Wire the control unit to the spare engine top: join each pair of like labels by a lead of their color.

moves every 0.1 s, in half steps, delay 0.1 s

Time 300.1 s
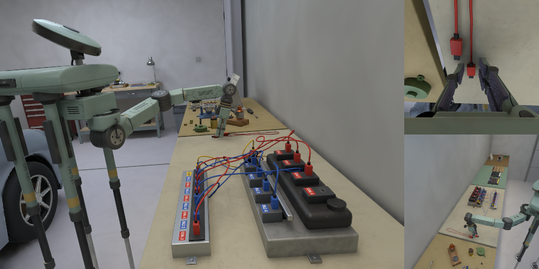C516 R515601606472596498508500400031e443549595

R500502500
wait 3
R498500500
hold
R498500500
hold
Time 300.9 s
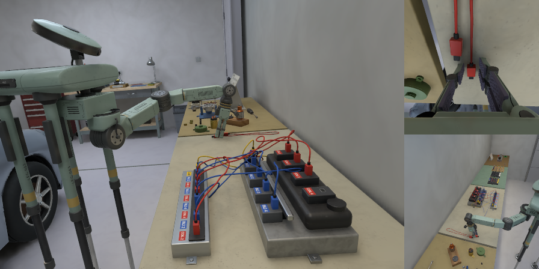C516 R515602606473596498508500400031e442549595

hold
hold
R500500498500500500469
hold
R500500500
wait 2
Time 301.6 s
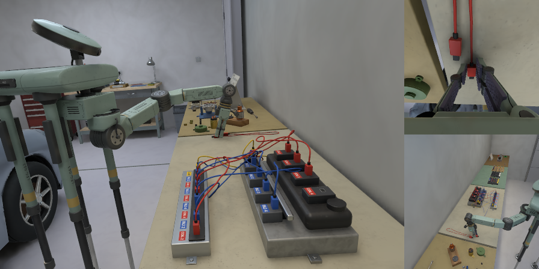C516 R515602606473596498508500400018e442549595

hold
hold
hold
R500492500500500498500
R500478498500500496500
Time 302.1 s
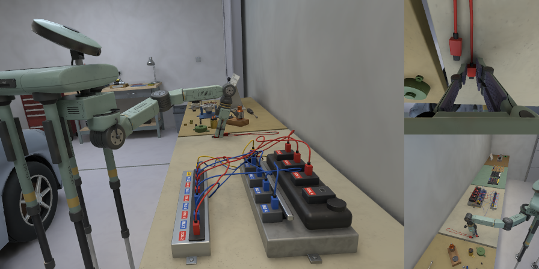C516 R515601606473596498508500400018e442549595

R498456488500500490500
R501434468501500484500
R502424442501502480500
R505434420501502480500
R506448406501500480500
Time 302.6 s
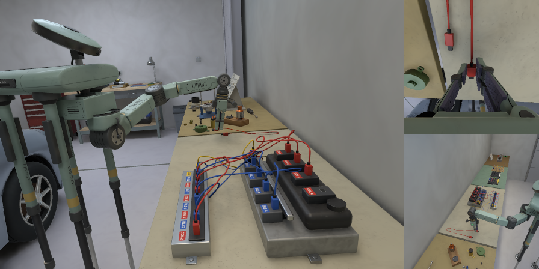C516 R515585593489599500507501400018e434539596

R508460398499500480500
R506466392499500480500
R507472390499500482500e494494500
R505472388499502480500e502504500
R505472390499502480500e502500498
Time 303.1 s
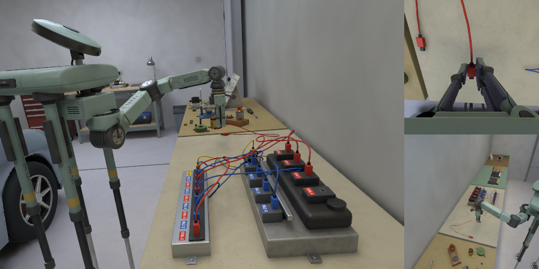C516 R517577565507600500506500400018e431535596

R500472392501500480500e506490492
R496470392501500480500e518504493
R494472392501502480500e520504491
R492472394499502480500e523494485
R490470392499502480500e533500481
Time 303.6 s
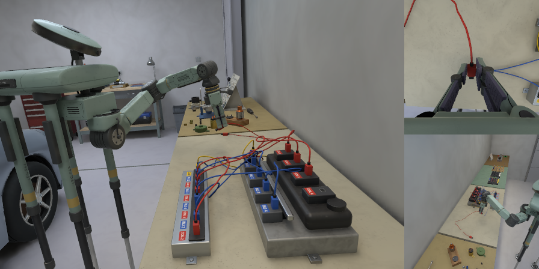C516 R516569536525597501506500400018e434534594

R487468389499502480500e537498476
R484470395501500480500e541500472
R482468393501500480500e548496464
R482468393501502480500e544484458
R482468393501502480500e546482450
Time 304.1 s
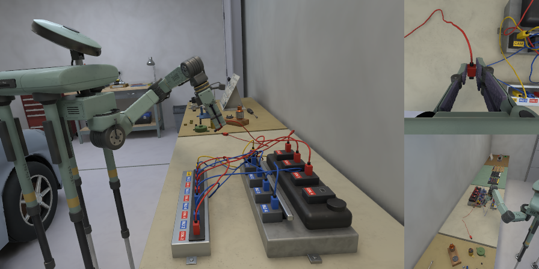C516 R512561508542591502505500400018e445532585

R480468391501502480500e552486442
R482470395499500480500e549482438
R482470391499502478500e555486428
R482472391501502478500e549480420
R483476389501502480500e550484412
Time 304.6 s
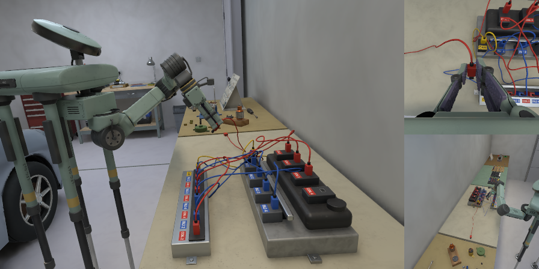C516 R507554483557582502504500400018e459528568

R482480391501500480500e546486404
R483482389499502480500e534480403
R483486389499502478500e532486399
R481490387501502478500e533494391
R481498389501502480500e521490391
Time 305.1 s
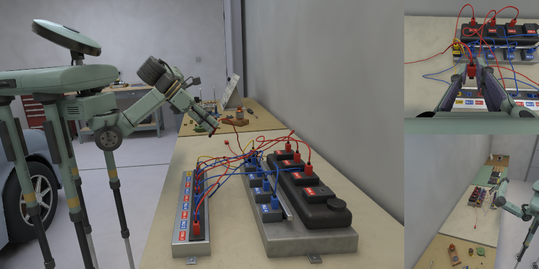C516 R502549451572569502503500400018e469524541

R482502391499502480500e517498391
R479500389499502478500e515508385
R477504389501502478500e503506382
R472504391501502478500
R470514397499502480500
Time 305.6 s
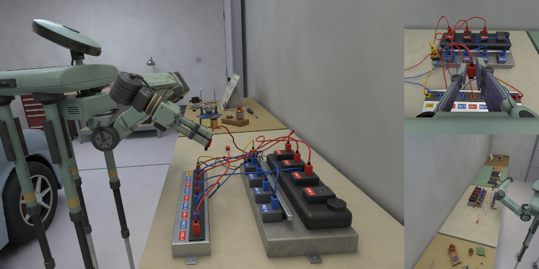C516 R496550423584555502503500400018e470524511

R468536405499502480500
R469566425499502480500
R472590449501502478500
R477602473501502480500
R481598487501502480500
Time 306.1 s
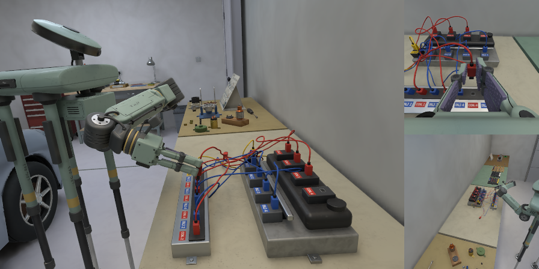C516 R489570408592538501502500400018e467530490

R486576495501502484500e499524470
R492552500500500490500e497512478
R496526502500500496500
R498512502500500498500
hold
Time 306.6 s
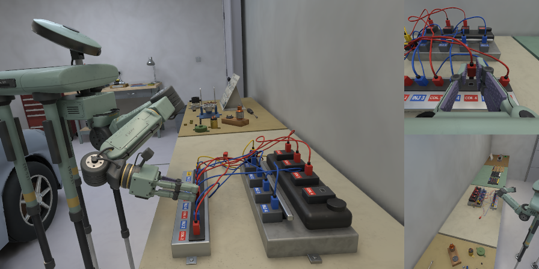C516 R487580408595531501501500400018e467534484

hold
hold
R498510500500500496500
R494520500498500494500
R494524500
R498522500500500498500
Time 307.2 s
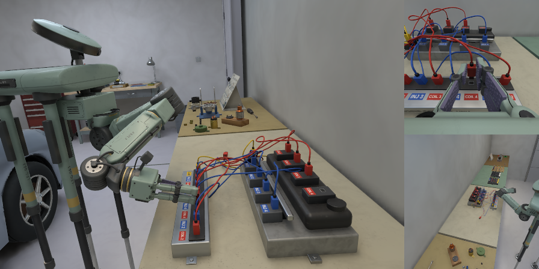C516 R486583408596528501501499400018e467536483

R500518500
R500516500
R502516500
R502518502500500502500
R504524502502500504500
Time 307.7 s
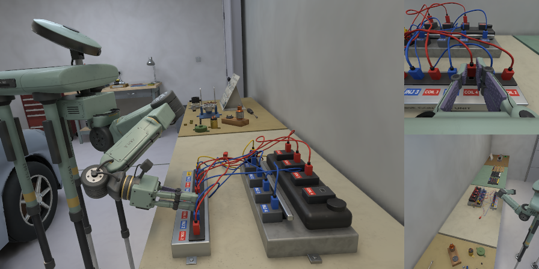C516 R486587408596528501501499400018e468538482

R508532502
R512536504504500506500
R514536505504500506500
R514538505506500508500
R514536505
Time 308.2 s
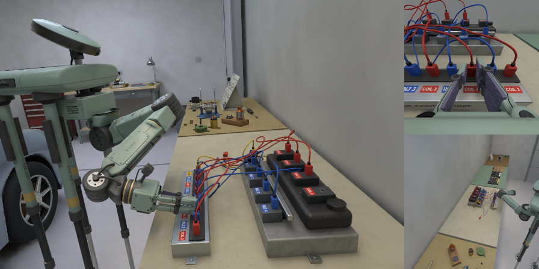C516 R486589408596528500501499400018e468540481

R510526502504500508500
R506514500502500504500
R502504500
R500498498502498502500
hold
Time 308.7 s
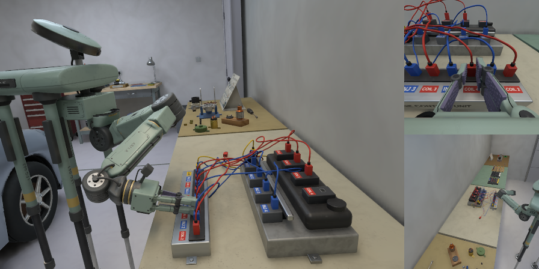C516 R486589408596528500501499400018e468539481

R500496500500500500500
hold
hold
R500500500500500500500
hold
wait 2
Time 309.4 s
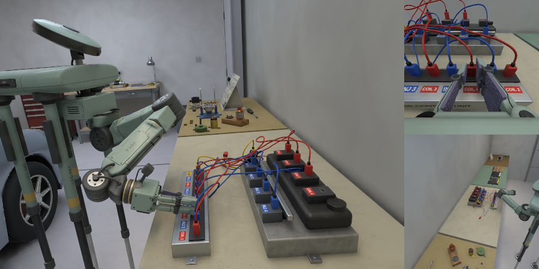C516 R486589408596529501501500400018e468539481

R498500500500500500513
hold
R498498498500500498500
hold
hold
R490498500
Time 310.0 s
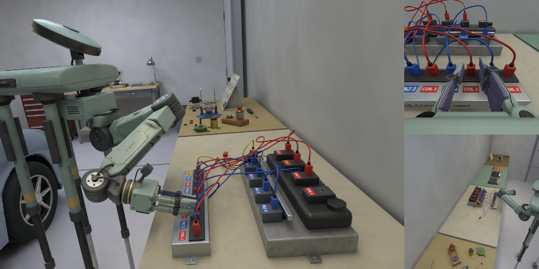C516 R486589407596528501501500400031e468539481

R476492501
R456474500500506506500
R442452502500514512500
R446428504501520518500
R460410506503526524500
